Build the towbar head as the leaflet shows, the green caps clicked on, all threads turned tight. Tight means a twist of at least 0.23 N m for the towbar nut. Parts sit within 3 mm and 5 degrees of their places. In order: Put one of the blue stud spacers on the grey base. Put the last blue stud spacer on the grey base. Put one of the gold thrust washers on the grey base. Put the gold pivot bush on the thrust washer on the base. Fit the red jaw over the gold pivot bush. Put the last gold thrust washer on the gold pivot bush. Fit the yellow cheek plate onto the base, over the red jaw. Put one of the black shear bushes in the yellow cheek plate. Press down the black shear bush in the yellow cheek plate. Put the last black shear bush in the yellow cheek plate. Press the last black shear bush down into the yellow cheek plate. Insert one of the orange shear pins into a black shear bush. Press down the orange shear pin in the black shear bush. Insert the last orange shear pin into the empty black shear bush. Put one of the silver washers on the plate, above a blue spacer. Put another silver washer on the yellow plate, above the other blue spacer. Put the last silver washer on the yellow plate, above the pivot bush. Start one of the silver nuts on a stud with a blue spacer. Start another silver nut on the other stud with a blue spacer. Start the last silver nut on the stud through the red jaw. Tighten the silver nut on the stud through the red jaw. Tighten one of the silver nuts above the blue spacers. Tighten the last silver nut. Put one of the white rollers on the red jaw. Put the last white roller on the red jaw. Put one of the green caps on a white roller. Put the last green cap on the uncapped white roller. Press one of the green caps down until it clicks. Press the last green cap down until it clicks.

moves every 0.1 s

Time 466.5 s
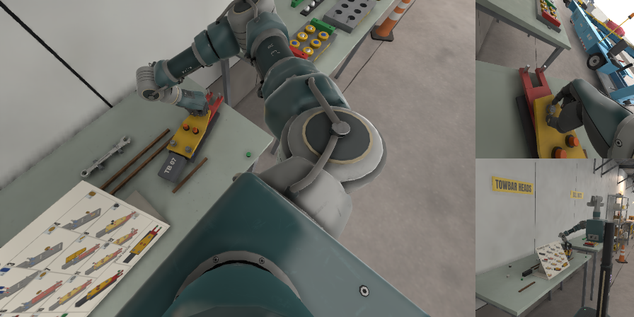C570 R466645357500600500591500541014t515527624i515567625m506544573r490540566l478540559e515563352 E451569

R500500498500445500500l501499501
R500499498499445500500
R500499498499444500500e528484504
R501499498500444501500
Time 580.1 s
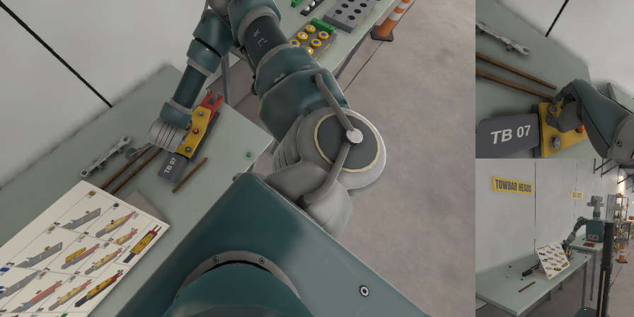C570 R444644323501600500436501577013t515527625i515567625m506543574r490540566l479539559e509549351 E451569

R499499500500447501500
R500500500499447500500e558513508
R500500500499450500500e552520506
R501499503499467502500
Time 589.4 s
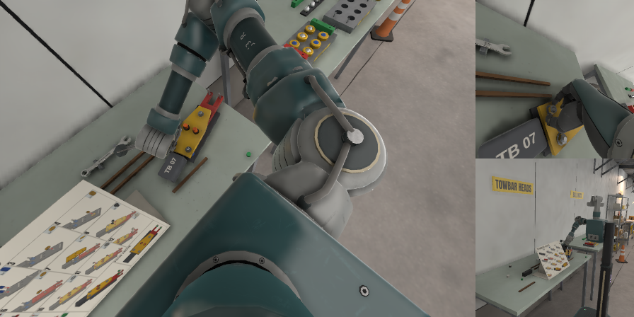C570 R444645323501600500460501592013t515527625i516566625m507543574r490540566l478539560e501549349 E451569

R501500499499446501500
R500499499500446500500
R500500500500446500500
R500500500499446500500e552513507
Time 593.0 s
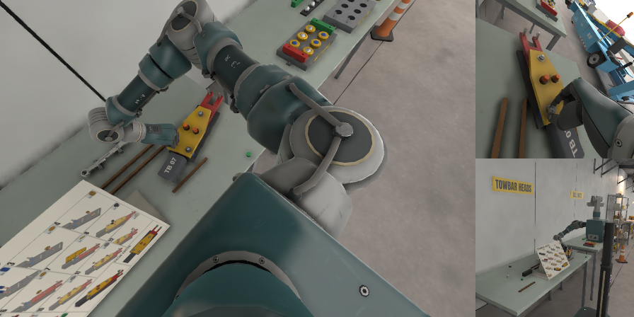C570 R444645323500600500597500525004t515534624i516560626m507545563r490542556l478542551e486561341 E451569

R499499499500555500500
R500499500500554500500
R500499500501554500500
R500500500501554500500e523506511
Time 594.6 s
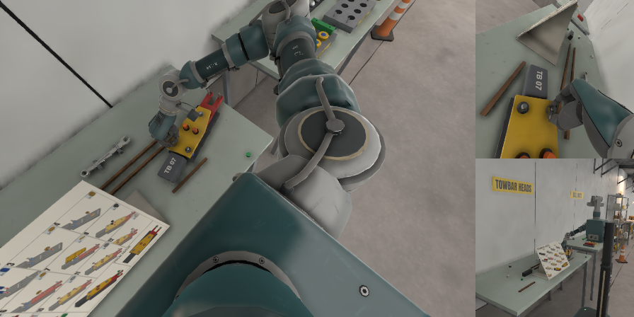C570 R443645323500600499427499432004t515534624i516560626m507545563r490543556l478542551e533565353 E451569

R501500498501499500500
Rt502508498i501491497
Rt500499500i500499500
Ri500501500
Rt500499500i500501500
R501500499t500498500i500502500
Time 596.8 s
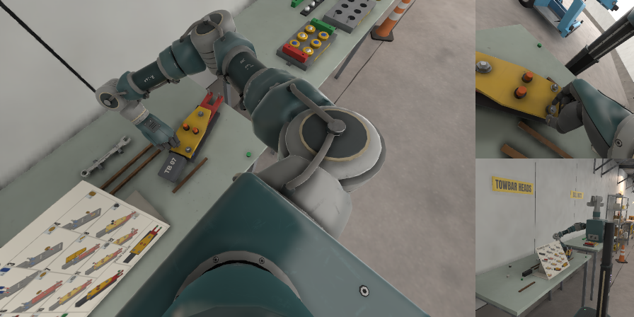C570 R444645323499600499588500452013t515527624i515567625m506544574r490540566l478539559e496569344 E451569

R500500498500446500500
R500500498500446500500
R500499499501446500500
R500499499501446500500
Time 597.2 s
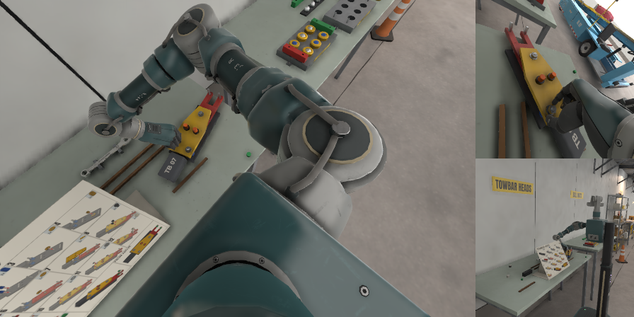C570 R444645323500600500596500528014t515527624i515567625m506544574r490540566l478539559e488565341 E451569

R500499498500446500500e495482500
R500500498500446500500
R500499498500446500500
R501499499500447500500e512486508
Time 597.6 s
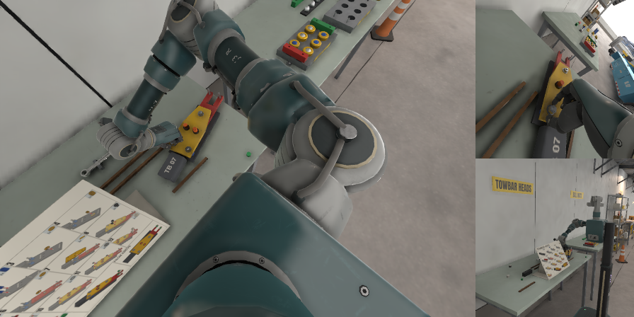C570 R444645323500600500547500588014t515527624i515567625m506544574r490540566l478539559e488557342 E451569

R501500499500447500500
R501500498500447500500
R500499498499446500500
R500499498499446500500e540492517
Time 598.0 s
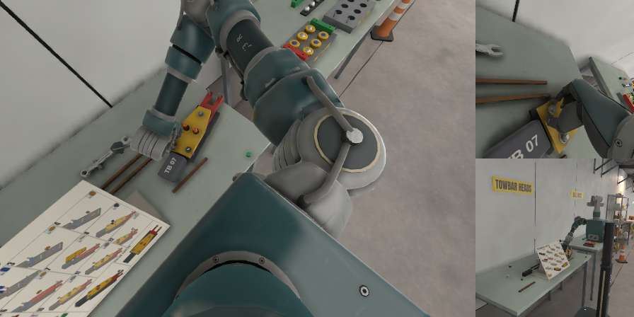C570 R444645323501600499471501596014t515527624i515567625m506544574r490540566l478539559e496550347 E451569

R500500499499446500500e557507521
R501500499500446501500
R501500500500446501500
R500500499499447500500i500499500
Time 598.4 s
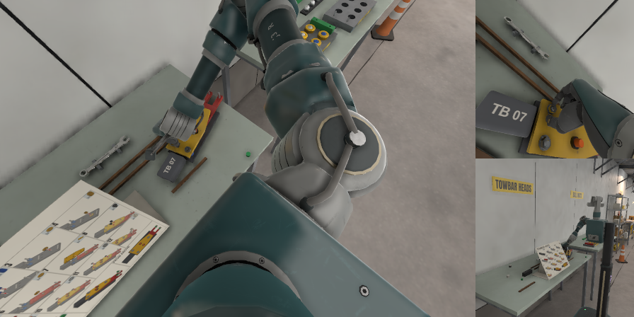C570 R444645323501600500412501547014t515527624i515567625m506544574r490540566l478539559e515548353 E451569

R499500500499448500500e550510506
R499499501499458501500i500499500e546522504
R501499503500476502500
hold
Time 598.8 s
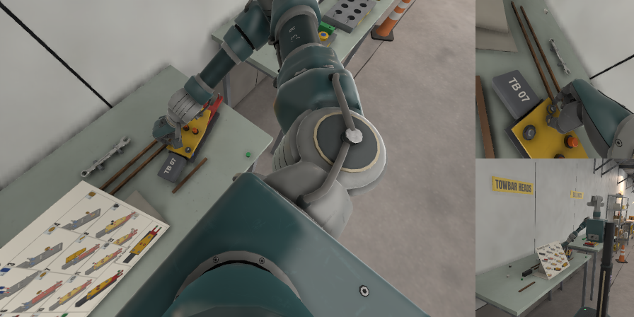C570 R444645323500600500400500500013t515527624i515567626m506544574r490540566l478539559e529551354 E451569

hold
hold
hold
Rt500504500i500495500
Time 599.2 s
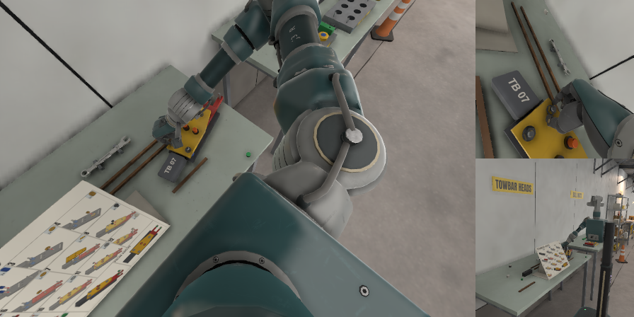C570 R444645323500600500400500501013t515527624i515567625m506544574r490540566l478539559e530551354 E451569

Re503503500
Ri500495500
R500499498500503500500t500503501i501494500
R500499498500519500500t500503501i500499500
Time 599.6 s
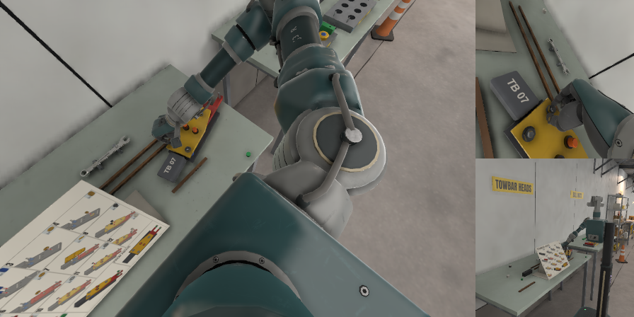C570 R444644323500600500400500505007t515531625i516562626m506544574r490540566l478539559e531552354 E451569

R500500498500538500500t500504500
R501500499501550500500t500504498i501493498
R500499499501553500500t501510497i502486496m500500497r500500498l501500498
R499499498501554500500t501515495i503480493r500500497e460522493
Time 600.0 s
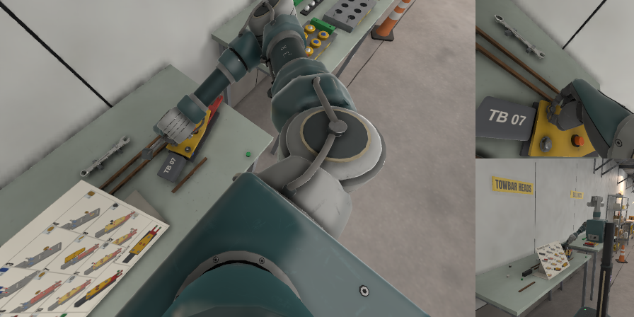C570 R444645323500600499427501569004t515533624i516561626m506544573r490540565l479539558e526564353 E451569

R499499498501555500500m500500497l501501497
R500499498501555500500t502516494m500500497r500500497
R500499497501554499500t503517494m500500497r500500497l501500498e455515486
R500500497501554499500t504517494m500500497r500500497l500500498e450496486
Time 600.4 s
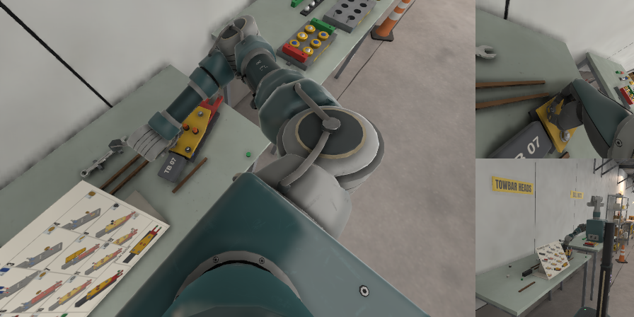C570 R444645323500600499497501600003t514534624i516560625m506544569r490540562l479540555e509573348 E451569

R499499497501554499500i503482494m500500497r500500497l500500498e450482486
R499499498501554499500e455475486
R499499498500554499500t502516495m500500497r500501497l500501498e462473487
R499499499500555499500e473481489
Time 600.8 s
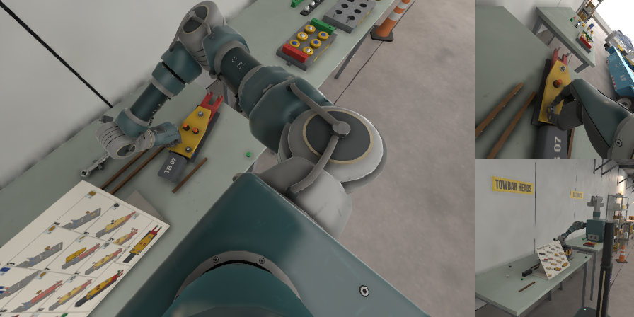C570 R444645323500600500569500573003t515534624i515560626m506544566r490540558l478541553e491564343 E451569

R499499499500555500500m500500497r500501498l500501498e481488491
R499499499500555500500
R499499499500555500500t503516495i503482493m500501497r500501499
R499500500500554500500e510510504
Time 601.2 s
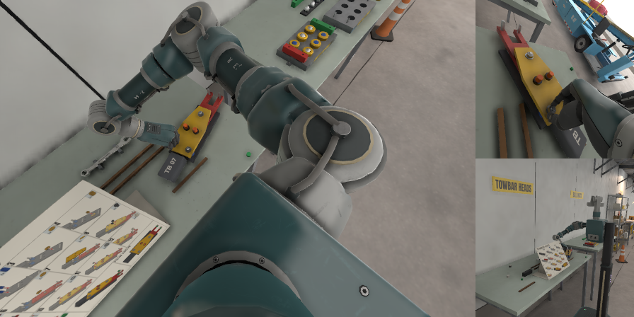C570 R444645323500600500600500501004t515533624i515560626m507545563r490541557l478541552e487564341 E451569

R500500500501554500500
R500500499501554500500r499501499
R500500500500554501500
R500500500501554501500
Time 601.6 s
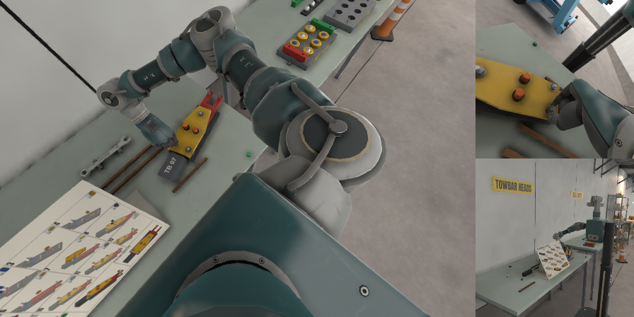C570 R444645323500600500572500430004t515533624i516560626m507546562r490542556l478542551e496567345 E451569

R500500500501554500500
R501500500501554500500
R501500500501554501500
R501500500501555501500
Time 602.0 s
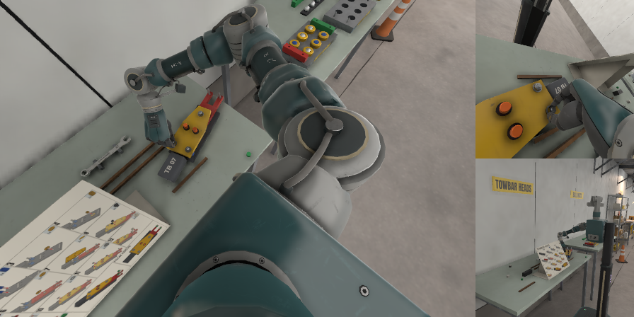C570 R443645323501600500501500400004t514533624i516560626m507546562r490542556l478542551e512569350 E451569

R501501500501555501500
R502501499501553501500
R502501499501552500500
R501500499501537501500
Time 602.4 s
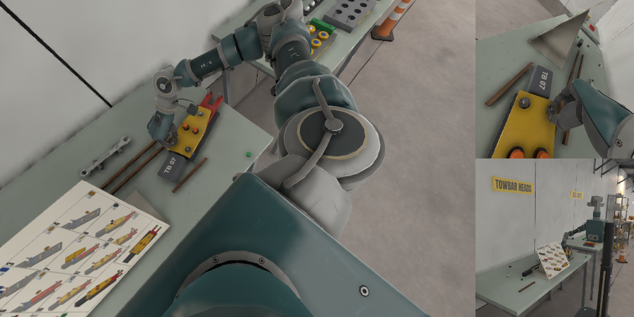C570 R443645324501600499433500426004t514534624i515560626m507546562r490542556l478542551e530566353 E451569

R501500499501516501500
hold
hold
Rt504514495i503483494r500501499
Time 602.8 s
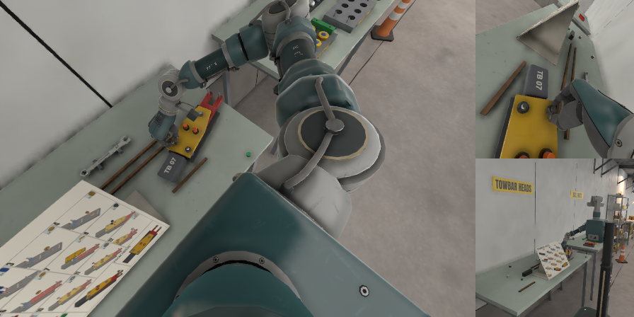C570 R443645323500600499428500431004t514534624i515560626m507546562r490542556l478542551e533565353 E451569

Rt502506498i501492498
Rt500499500i500501500r500499500
R502500499501500500500r500499500
Rt500498500i500501500
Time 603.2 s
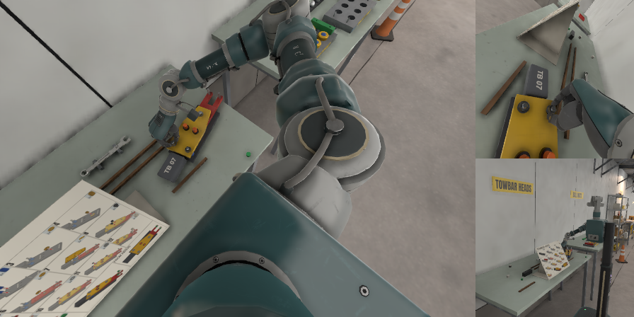C570 R444645324500600500427500431007t515532624i515563626m507546562r490542556l478542551e534565353 E451569

Rt500498500i500501500
R500501498t500496500i500502499
Rt500496500i500505499m500499505r500499502l500499501
R500501498500500500500m500498507r500499506l501498506
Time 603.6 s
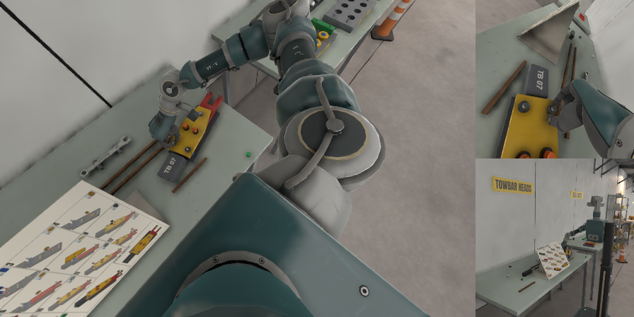C570 R444645324500600500428500431011t514528624i515565625m507545565r490541557l478541552e533565353 E451569

Ri499505499m500499508r500499505
R500500498500499500500i499504500l500499503
R500500499500484500500m500501503r500500502l500500502e492510498
R500500499500463500500t501503500i501500500m500500504r500500504l500500503
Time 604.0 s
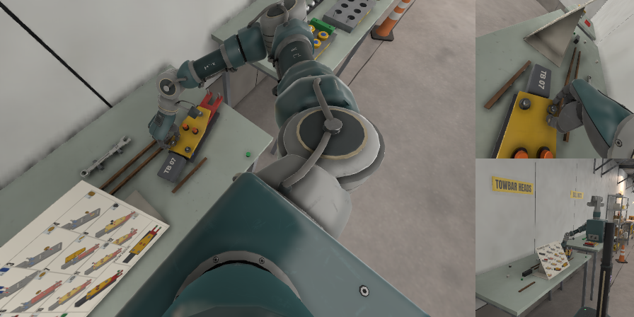C570 R443645324500600500439500421014t514527624i515570625m507544571r490540562l478539557e532567353 E451569

R499500498499450500500t501509498i501492499m500499501r500500502l501500501
R499500498499446500500t502515496i502485497m500500497r500501498l501501498
R499499498500445500500t501514495i502485496m500500497r500500497
R499499498500445500500t500511497i501490497m500500497r500500497
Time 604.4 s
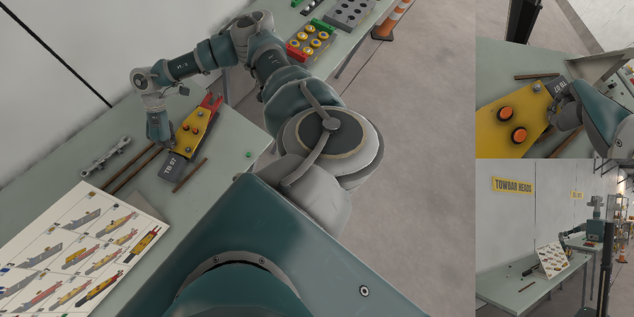C570 R444646323500600500512500401004t517534623i516562624m507544570r490541562l479540556e516571350 E451569

R498498498500446500500t498502500i500501500m500500497r500500497l500500498
R498498498500446500500t497498501i499505501l500500498
R499498498500445500500t497497501r500501498
R500499498501445500500t499497500i500504501m500500501r500500502l500500501
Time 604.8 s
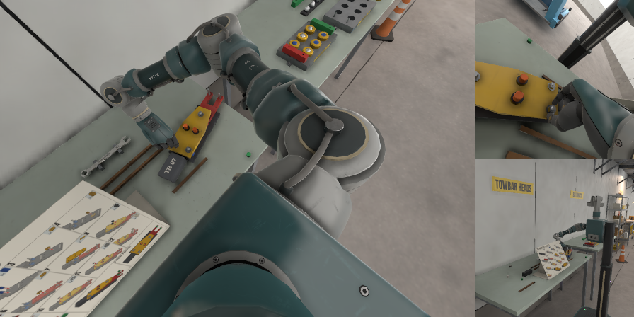C570 R444645323499600499579500438008t515531624i515566625m507544567r490541559l479540554e499570345 E451569

R500499499501445500500t500495501i500501501m500500503
R500499499501445500500e475488490
R500499499501446500500r500500502l500500502e478482492
R500499498501446500500m499500502r500500502
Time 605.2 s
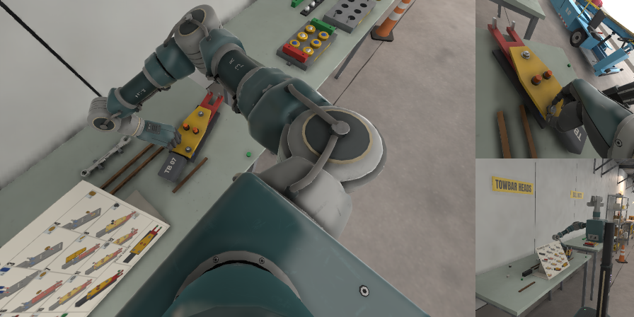C570 R444645323499600500599501513013t515527625i515567625m507544570r490541562l478540556e489565342 E451569

R500499498500446500500m499500502r500500502
R500499498500446499500r500500502l500500502
R500499499500447500500m500500502r500500502
R500499499500447500500m500500502r500500502e503478504
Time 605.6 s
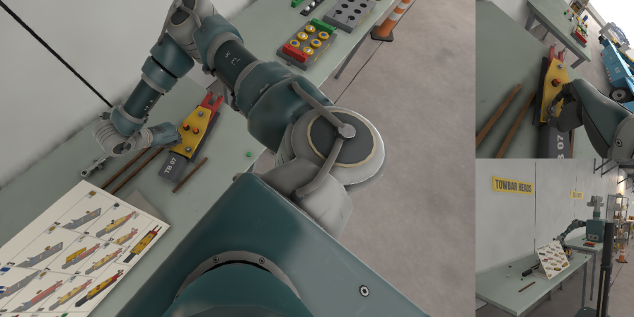C570 R444645323500600500561500579013t515527625i515567625m506543572r490541565l478540558e487558342 E451569

R501500499500446500500m500500502l501499501
R501500498500446500500m500500502
R501499498499447500500e525488514
R501499499500447500500e535493517
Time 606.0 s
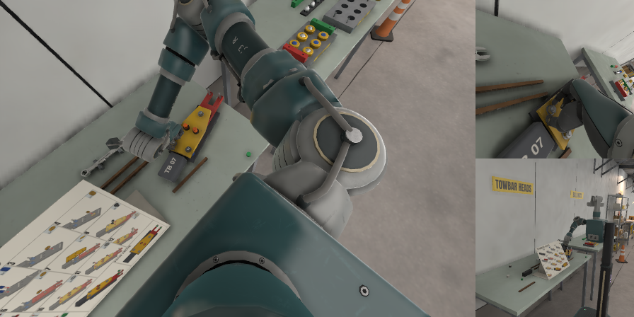C570 R444645323500600499487501599013t515527625i515567625m506543574r490541566l479539559e493551345 E451569

R501500499500446501500e547502520
R500500498499446501500
R500500499499446500500
R500500500500446500500
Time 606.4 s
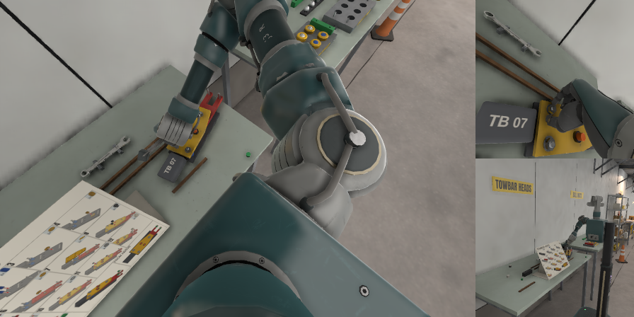C570 R444645323501600500420501560013t515527625i515567625m506543574r490541566l479539559e510547352 E451569

R500500500500446500500e564517511
R500500500499447500500e561524508
R501499504499461502500
R499499502499481503500
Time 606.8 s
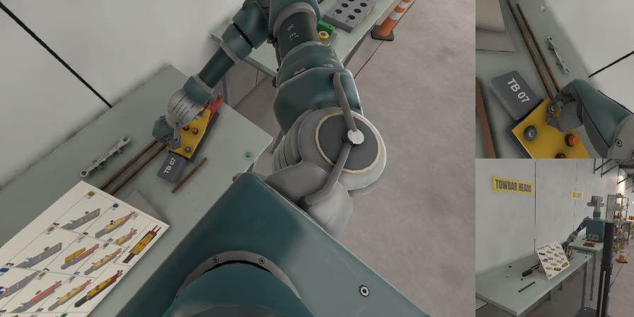C570 R444645323500600500400500502013t515527625i515569626m506543574r490541566l479539559e528550354 E451569

R498500499
Ri500498500
hold
Ri500498500
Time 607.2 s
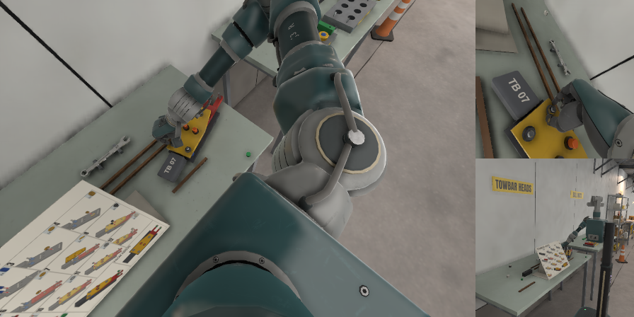C570 R444645323500600500400500500013t515527625i515567626m506543574r490541566l479539559e529549354 E451569

Rt500505500
Rt500506500
R500499499t500506500i500499500
Rt500506500e502502500
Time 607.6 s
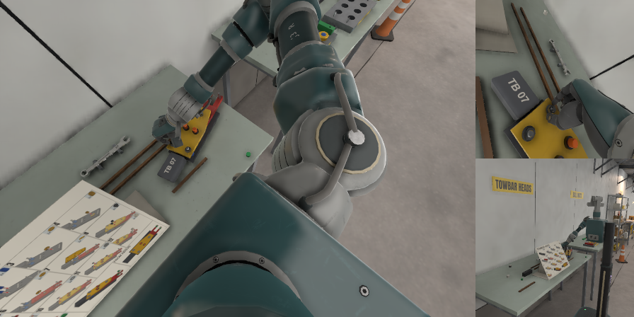C570 R444645323500600499400500501008t515532625i515567626m506543574r490541566l479539559e529549354 E451569

Rt500504499i500494499
Rt501509497i501489497m500500498r500500498l500500498
Rt501509496i501489497m500500497r500500497
Rt501512496i502489497m500500497l501500497
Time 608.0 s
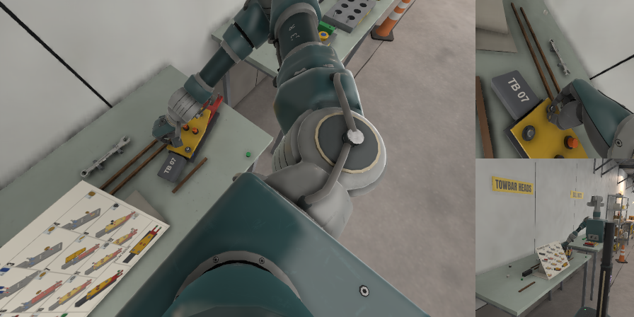C570 R444645323500600499400500501004t515533624i515562625m506543572r490540563l479539558e529550354 E451569

Rt501511497i501492498m500500497r500500497
Rm500500497r500500497l501501498
R500499498501507499500m500500497l500500498
R500500498501527499500m500500497r500500497l500500498
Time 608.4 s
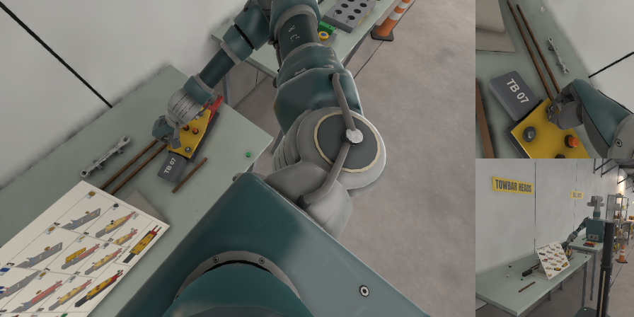C570 R444645323501600500400501509004t515534624i515562625m506544569r490540560l479540555e529551354 E451569

R500499498501546500500
R500499499501554501500t502512496i502491497m500500497r500501497l500501498
R499499499501556501500t502513496i502489497m500500497l500501498e466525495
R499499499501556500500t502515495i502487496m500500497
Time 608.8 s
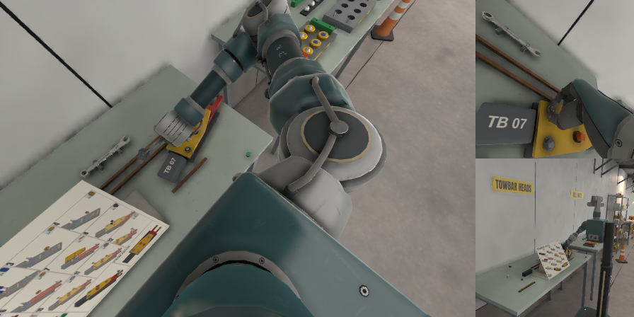C570 R443645323500600499434500575004t515534624i516562625m506544565r490541558l479540552e523564353 E451569

R499499498501556500500t502517494i502486495m500501498r499501499l500501498
R499499499501556500500t503519494i502485495m500501498r499501499e456521485
R499499499501556499500l500501499e453506485
R499499499501556499500r500501499e450489485
